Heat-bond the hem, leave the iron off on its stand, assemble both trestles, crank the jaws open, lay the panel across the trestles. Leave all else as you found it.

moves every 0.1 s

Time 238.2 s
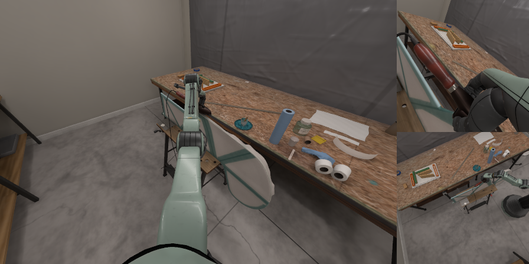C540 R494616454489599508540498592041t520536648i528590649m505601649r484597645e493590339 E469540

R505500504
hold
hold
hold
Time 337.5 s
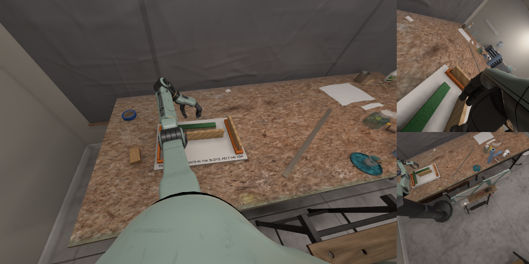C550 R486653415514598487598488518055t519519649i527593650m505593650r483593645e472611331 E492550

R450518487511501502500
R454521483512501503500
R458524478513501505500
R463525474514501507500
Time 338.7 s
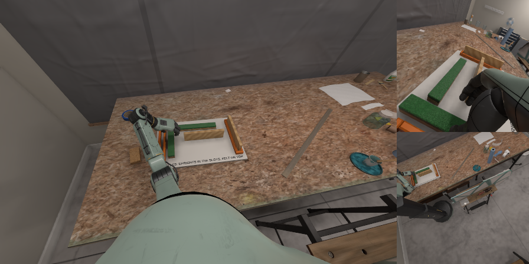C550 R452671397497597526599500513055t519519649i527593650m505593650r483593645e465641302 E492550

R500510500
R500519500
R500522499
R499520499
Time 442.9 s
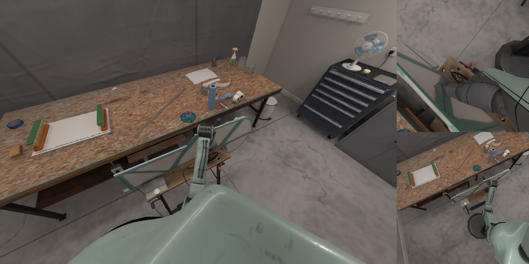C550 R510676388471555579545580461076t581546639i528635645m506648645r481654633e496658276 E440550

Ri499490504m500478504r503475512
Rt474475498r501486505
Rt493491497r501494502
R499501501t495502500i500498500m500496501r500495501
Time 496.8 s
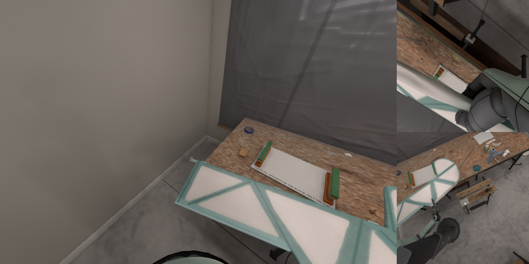C537 R616665267557464574517593533011t519547647i527576651m504577652r483576647e493671242 E492537

B517500488
B517500488
B517500488
B518500487
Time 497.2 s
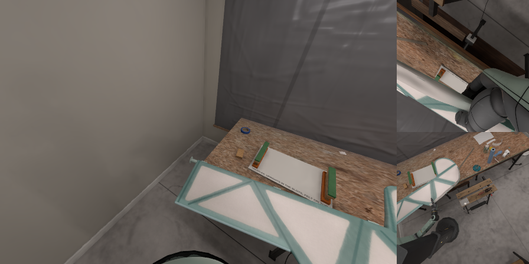C537 R616665267557463574517593533011t519547647i527576651m504577652r483576647e493671242 E492537

B518500487
B518500488
B517500488
B517500488
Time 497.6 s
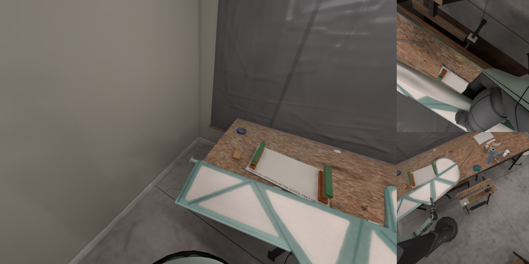C537 R616665267557463574517593533011t519547647i527576651m504577652r483576647e493671242 E492537

B517500488
B517500488
B517500488
B516500488
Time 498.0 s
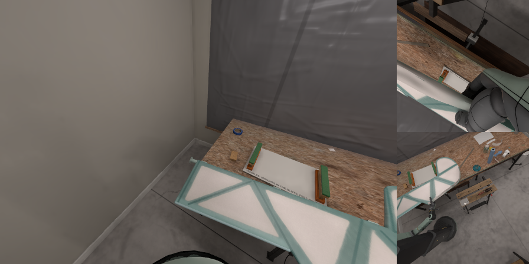C537 R616665267557463574517593533011t519547647i527576651m504577652r483576647e493671242 E492537

B516500489
B515500489
B515500489
B515500490
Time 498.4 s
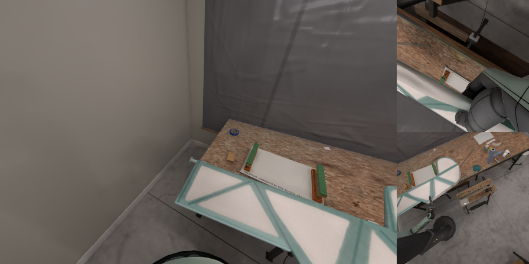C537 R616665267557463574517593533011t519547647i527576651m504577652r483576647e493671242 E492537

B514500491
B513500491
B513500491
B512500491
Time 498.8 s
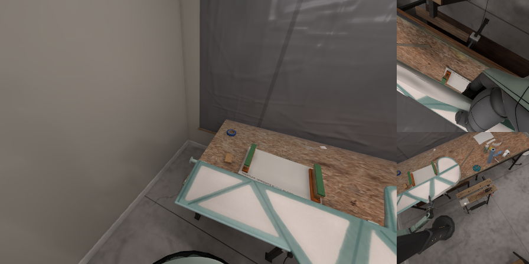C537 R616665267557463574517593533011t519547647i527576651m504577652r483576647e492671242 E492537

B511500492
B511500493
B510500494
B509500494
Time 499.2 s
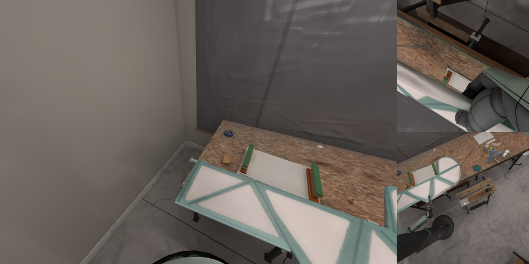C537 R616665267557463573517593533011t519547647i527576651m504577652r483576647e492671242 E492537

B508500494
B508500495
B507500496
B506500496
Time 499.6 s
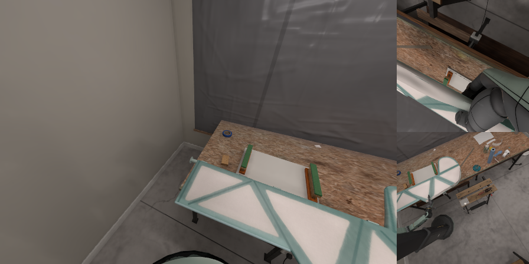C537 R616665267557463573517593533011t519547647i527576651m504577652r483576647e492671242 E492537

B504500497
B504500498
B503500499
B502500499
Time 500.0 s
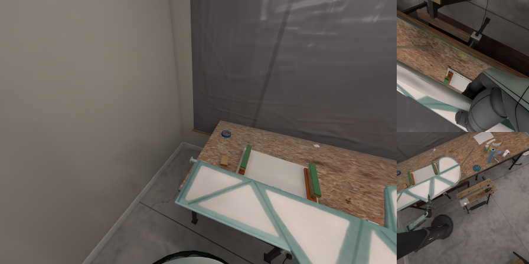C537 R616665267557463573517593533011t519547647i527576651m504577652r483576647e492671242 E492537

hold
hold
hold
R499497500 E491502
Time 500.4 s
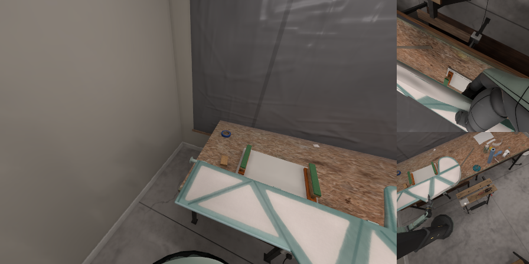C537 R616665267557464573517593533011t519547647i527576651m504577652r483576647e492671242 E492537

R499497500 E468505
E435509
E405513
E389516
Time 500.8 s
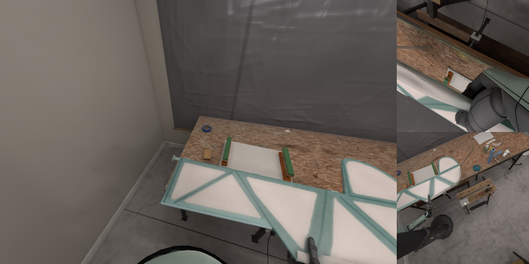C539 R604665292539464584509593536011t519547647i527576651m504577652r483576647e490670240 E479539

E391516
E413513
E447508
hold
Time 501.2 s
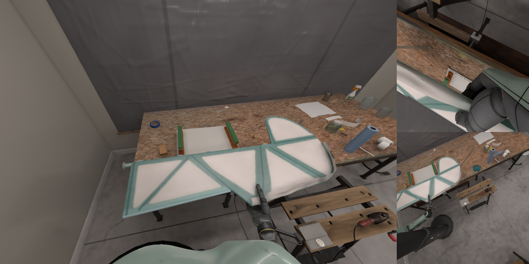C543 R571664329503464593495593537011t519547647i527576651m504577652r483576647e486669236 E456543

R499496500
hold
hold
hold
hold
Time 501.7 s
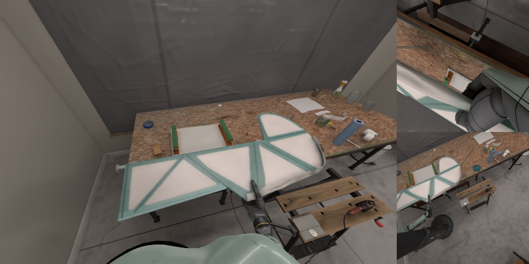C543 R568663331500464593493593536011t519547647i527576651m504577652r483576647e486669236 E454543

R495496510
R491496520508500502500
R488495529
R486495533507500502500
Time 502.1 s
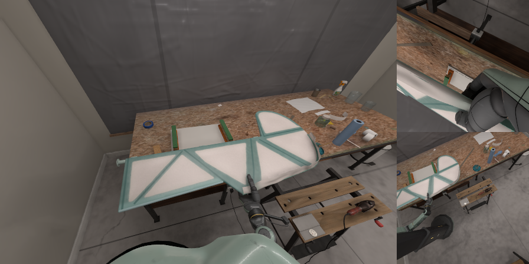C543 R564663340500463593494593537011t519547647i527576651m504577652r483576647e486669235 E454543

R485495534
R485496533507500502500
R485495533
R485495534
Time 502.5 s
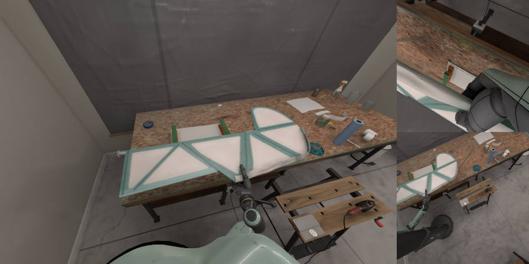C543 R558663355501463593494593537011t519547647i527576651m504577652r483576647e489669236 E454543

R485495534507500502500
R486495534
R486495534
R485494534507500501500
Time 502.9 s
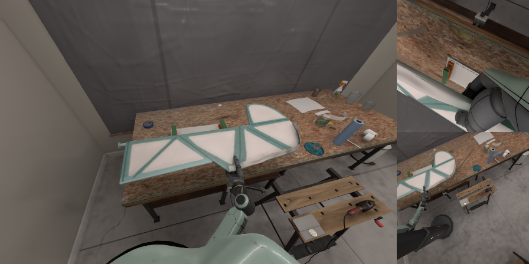C543 R552663370501463593494593537010t519547647i527576651m504577652r483576647e493669240 E454543

R485493534
R485493534
R485493535
R485493535
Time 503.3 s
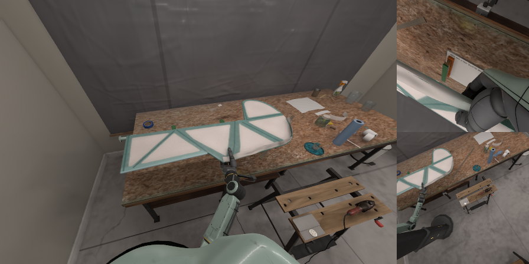C543 R546663385501464593495593536011t519547647i527576651m504577652r483576647e497668247 E454543

R485493534507500502500
R485492534
R485492534507501501500
R485491534
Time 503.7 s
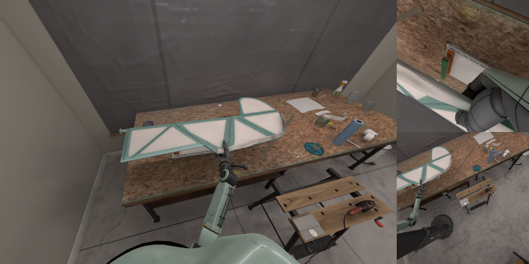C543 R541664400502464593495593536011t519547647i527576651m504577652r483576647e500667257 E454543

R485492534
R485491535
R484491535
R484491534
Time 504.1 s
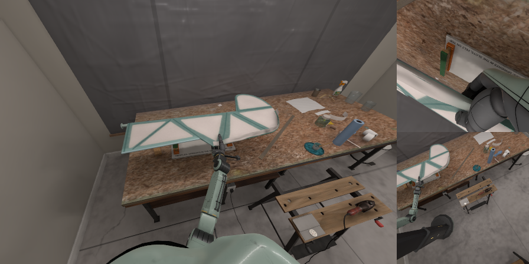C543 R535664416503464593495593536011t519547647i527576651m504577652r483576647e502663268 E454543

R485491533508500501500
R485490533
R484489534
R484489534
